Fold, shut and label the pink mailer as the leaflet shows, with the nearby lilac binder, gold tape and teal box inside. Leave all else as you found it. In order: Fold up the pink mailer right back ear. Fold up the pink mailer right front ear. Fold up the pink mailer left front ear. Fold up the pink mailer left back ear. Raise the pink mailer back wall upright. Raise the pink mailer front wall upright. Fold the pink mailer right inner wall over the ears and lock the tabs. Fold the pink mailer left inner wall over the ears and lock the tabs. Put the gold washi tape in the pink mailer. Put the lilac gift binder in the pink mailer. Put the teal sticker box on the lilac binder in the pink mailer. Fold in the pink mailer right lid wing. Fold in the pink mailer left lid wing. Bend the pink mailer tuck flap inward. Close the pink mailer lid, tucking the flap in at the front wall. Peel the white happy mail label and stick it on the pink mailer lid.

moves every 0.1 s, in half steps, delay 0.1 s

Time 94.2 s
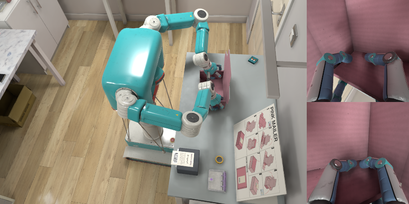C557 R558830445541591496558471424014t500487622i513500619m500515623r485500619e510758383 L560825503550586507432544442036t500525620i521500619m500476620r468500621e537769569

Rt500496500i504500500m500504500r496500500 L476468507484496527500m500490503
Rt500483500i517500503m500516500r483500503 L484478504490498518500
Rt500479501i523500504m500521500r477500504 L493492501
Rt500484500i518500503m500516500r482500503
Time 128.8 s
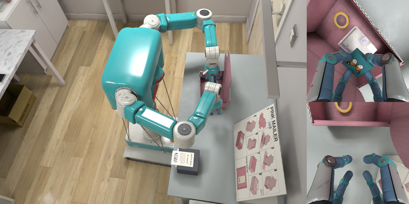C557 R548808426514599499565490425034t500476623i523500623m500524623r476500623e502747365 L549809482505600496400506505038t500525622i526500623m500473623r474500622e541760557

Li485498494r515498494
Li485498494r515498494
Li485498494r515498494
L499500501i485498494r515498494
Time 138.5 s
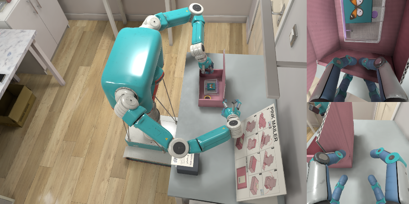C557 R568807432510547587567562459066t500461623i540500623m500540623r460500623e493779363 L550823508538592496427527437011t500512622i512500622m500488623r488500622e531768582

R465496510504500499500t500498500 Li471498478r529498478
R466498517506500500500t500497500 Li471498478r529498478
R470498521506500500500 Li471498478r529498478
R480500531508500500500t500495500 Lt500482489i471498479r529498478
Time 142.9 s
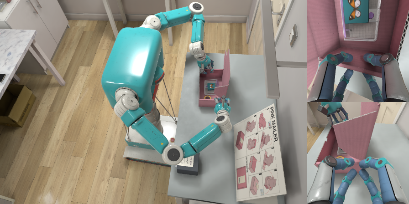C557 R557804436514550585568558455020t500481620i514500619m500514619r486500619e487778354 L547819508537593495427526437034t500525623i523500623m500477623r477500623e531765583

R459502498466506494500 L507466544474504511500
R459504501463506494500 L518482555469506514500
R459504507463504494500t500499500 L521486558466508514500r496500500
R459506510465506496500 L525488554466508514500
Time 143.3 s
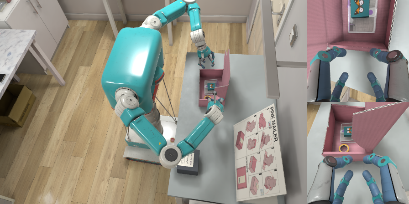C557 R549805435521570568568540438033t500477623i523500623m500523623r477500623e485766349 L548811517530593479424510436064t500539623i539500623m500461623r462500623e520757599

R460508514466506494500 L529490550466508514500
R465508518466506494500 L534490545465506513500
R467510521463506494500 L539490540466506511500
R476510524463506494500 L545494531466506511500
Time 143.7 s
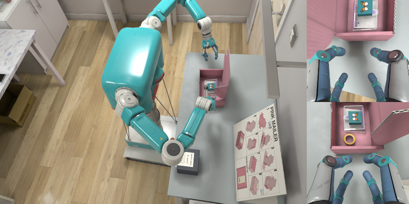C557 R541808437527584547566520427034t500476623i524500623m500524623r477500623e489757351 L554809527518587454421485441066t500540623i540500623m500460623r460500623e505750611

R483510528465506496500 L552496524465508513500
R490510532466508494500 L555498516465508513500
R496512538465508493500 L558498510465508513500
R500512540465506493500 L558498504465508513500
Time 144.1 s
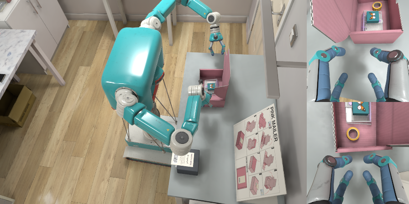C557 R538810443532592522562497422034t500476623i524500623m500524623r476500623e500754362 L565808532508574433421464451066t500540623i540500623m500460623r460500623e504755611

R503512540463506494500 L557498500467508513500
R501508530472506494500 L557500492467506513500
R501502516486502497500 L558498485467506513500
R500498503497500500500 L551498475467506513500
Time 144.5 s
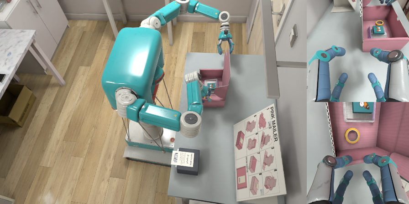C557 R539813450537593497558474423034t500476623i524500623m500524623r476500623e510751381 L577808532497554416423445467066t500540623i540500623m500460623r460500623e512769604

L543496463472506511500
R497498500 L524498456480504508500
L502498451492500503500
L490498459
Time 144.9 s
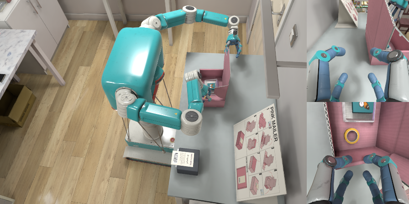C557 R539813451537593496558473423034t500476623i524500623m500524623r476500623e510751382 L586807524490535407427434483066t500540623i540500623m500460623r460500623e522778590

R497496500
L497498497500500500500
hold
hold
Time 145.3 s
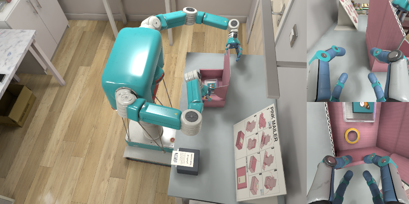C557 R539813451537593496558473423034t500476623i524500623m500524623r476500623e510751382 L585807519490534407427433483066t500540623i540500623m500460623r460500623e522779589

hold
hold
R497496500
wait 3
R511514497
R524530496
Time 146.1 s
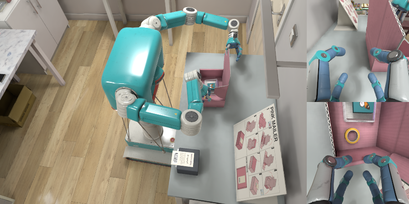C557 R539813450537593496558473423034t500476623i524500623m500524623r476500623e510751382 L585807519490534407427433483066t500540623i540500623m500460623r460500623e522779589

R527540496
R521538499
R511522500
hold
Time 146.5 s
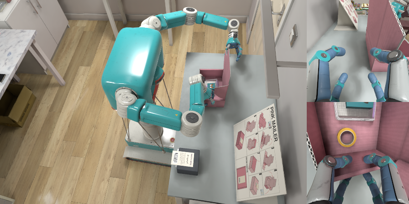C557 R544821449537593496558473423034t500476623i524500623m500524623r476500623e510756382 L585807519490534407427433483066t500540623i540500623m500460623r460500623e522779589

hold
Rt500504500i496500500m500496500r505500500
Rt500505500m500495500
Rt500505500i495500500r506500500
Rt500505500i495500500m500495500r506500500
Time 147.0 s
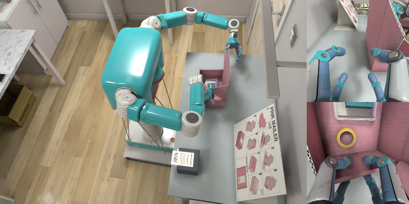C557 R544822449537593496558473423027t500480623i521500623m500521623r480500623e510756383 L585807519490534407427433483066t500540623i540500623m500460623r460500623e522779589

Rt500505500i495500500m500495500r506500500
Rt500505500i495500500m500495500r506500500
Rt500505500i495500500m500495500r506500500
Rt500500499i495500500m500495500r501500499
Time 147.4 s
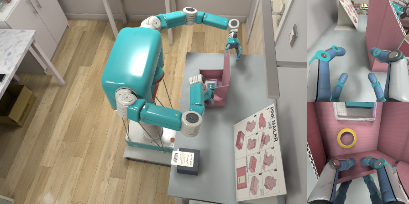C557 R544822449537593496558473423017t500485624i516500623m500515623r486500624e510756383 L585807519490534407427433483066t500540623i540500623m500460623r460500623e522779589

Rt500502499i498500499m500498499r504500498
Rt500510495i487500493m500487493r515500492
Rt500519490i477500485m500477485r526500484
R499498501t500523485i470500478m500471478r532500476
Rt500521486m500472480r530500477
R499502501i472500480
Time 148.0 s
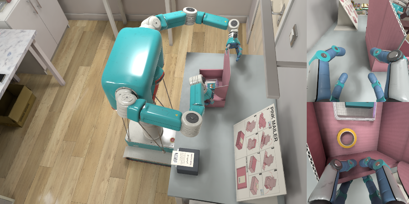C557 R544822449537593496558473423011t500488623i513500622m500512622r488500623e510756383 L585807519490534407427433483066t500540623i540500623m500460623r460500623e522779589

R500506500 L496496501
R500508500 L483498503
R500512500 L470500504e477496528
R500514500 L465500504e473494532
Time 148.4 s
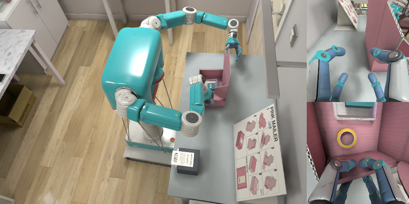C557 R544822450537593496558473423011t500488622i513500622m500512622r488500623e510757383 L584807519490534407427434483066t500540623i540500623m500460623r460500623e521779591

R500512500501500501500 L463498506
L465498504
L465498504
L463498500t500501501
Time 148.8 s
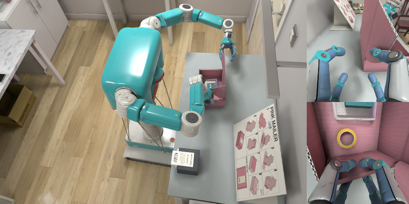C557 R544822450538593496558473423010t500488622i513500622m500512622r488500623e510757383 L575807520490535407427434483065t500539623i540500623m500460623r460500623e514778599

L463498494
L465498490500500500500t500504501
L469498483
L479496473t500506501
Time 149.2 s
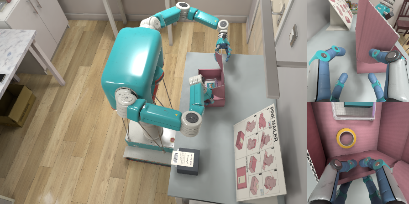C557 R544822450538592496559473424010t500488622i513500622m500512622r488500623e510757383 L568807519490535407427434483063t500537623i540500623m500460623r460500623e511777602

L492498463
L504498456t500505500
L516498453t500503500
L519498453
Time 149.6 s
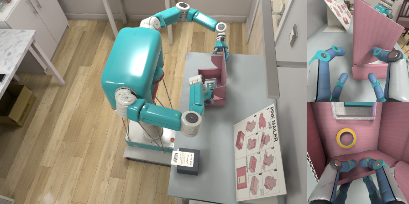C557 R544822450538592496559473424010t500488622i513500622m500512622r488500623e510757383 L566807511490534407427434483069t500542623i540500623m500460623r460500623e513779599

L519500456t500497500i496500500m500504500r504500500
L513498470t500488500i488500500m500512500r512500500
L506496486m500512500
L500496494t500488500i488500500m500512500r512500500
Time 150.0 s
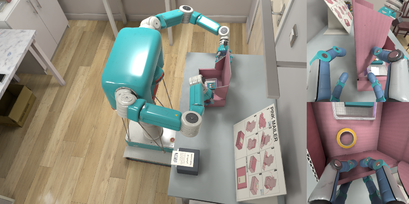C557 R545822450538592496558473423010t500488622i513500622m500512622r488500623e510757383 L569807504490534407427434483058t500538623i534500623m500466623r466500623e516780595

R499512499 L500496494t500487500i489500500m500512500r512500500
Lt500487499i489500500m500512500r512500500
L501498496t500486499i489500500m500508500r510500500
L501496496t500493499i501500500m500506500r505500500
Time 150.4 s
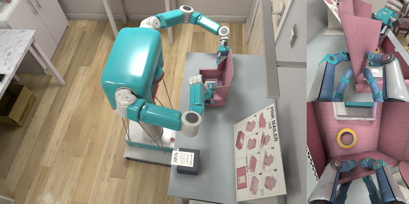C557 R545822450538592496558473423010t500488622i513500622m500512622r488500623e510757383 L569807503490534407427434483035t500526624i524500623m500478623r478500623e516780595

L500496494t500494500m500500499r503500500
L500496494t500495498i492500497m500507497r506500498
L500496494t500487494i478500491m500519491r517500491
L500496494t500480488i469500482m500529482r526500482
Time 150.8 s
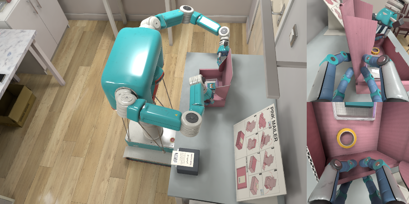C557 R545822450538592496558473423010t500488622i513500622m500512622r488500623e510757383 L569806503490535407427434483026t500520624i522500623m500481623r484500623e517780595

L499494496t500480488i470500481m500529480r525500481
Lt500490493i481500487m500521485r522500484
L499494499t500492495i483500489m500519487r519500487
L500494497t500493496i484500490m500518488r518500488
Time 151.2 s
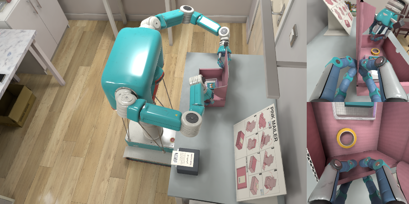C557 R545822450538592496558473423010t500488622i513500622m500512622r488500623e510757383 L569806502490535407427434483006t500509618i510500619m500490620r491500620e517779595

L500494497i485500490m500517489r517500489
L499496496t500494496i485500491m500516490r516500489
L500494494i486500491m500515490r515500490
L501490490t500495497i487500492m500515491r515500491
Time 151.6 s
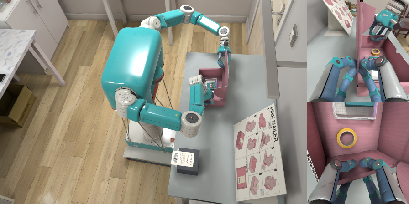C557 R545822450538592496558473423010t500488622i513500622m500512622r488500623e510757383 L569805501490535407427434483006t500510619i510500619m500490620r491500620e517779595

L504486487m500514491r514500491e510488496
Lt500500499i494500496m500507495r507500495e506492497
L499496499t500509503i507500502m500494501r494500501
L494498503t500515504i516500504m500485503r484500503
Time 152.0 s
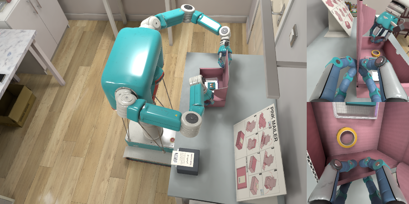C557 R545822449538592496557473423010t500488622i512500622m500512622r488500623e510757382 L570803500490535407427434483007t500510619i509500619m500490620r490500620e519777594

L496498507t500516504i518500504m500483504r482500504
L499498516t500513503i516500503m500484503r485500503
L503498528t500508501i507500501m500492501r494500501
L504498544i502500500m500498500
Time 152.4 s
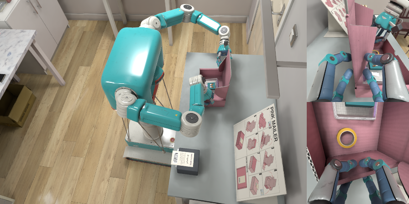C557 R545822450538592496558473423010t500488622i513500622m500512622r488500623e510757383 L569803502490535407427434483042t500528623i527500623m500473623r473500623e517777596

L507498552503500500500t500507500i504500500m500497500r496500500
L514492548507500499500t500512500i512500500m500488500r487500500
L522486537513500499500t500515500i518500500m500482500r481500500
L535478521521502499500
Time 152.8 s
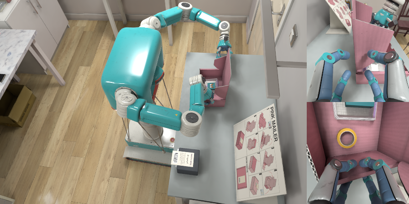C557 R545822450538593496558473423010t500488622i513500622m500512622r488500623e510757383 L571803512490537407427434481054t500536624i532500623m500469623r469500623e515775599

L545472509528502500500
L548466497534500500500
L545462489537500497500
L538458479537502497500
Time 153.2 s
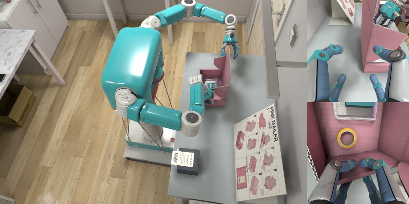C557 R545822450538593496558473423010t500488622i513500622m500512622r488500623e510757383 L579798514490554416426439470079t500546623i546500623m500454623r454500623e522766595

L530456470538502499500
L523452463538500499500
L516450456537500497500
L509450452537502497500
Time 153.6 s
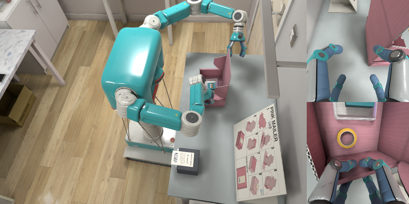C557 R545822450538593496558473423010t500488622i513500622m500512622r488500623e510757383 L586789509490575434425451455079t500547623i546500623m500454623r454500623e532754584

L502452451537502497500
L497454449537500497500
L493458448538500499500
L489460446538502499500
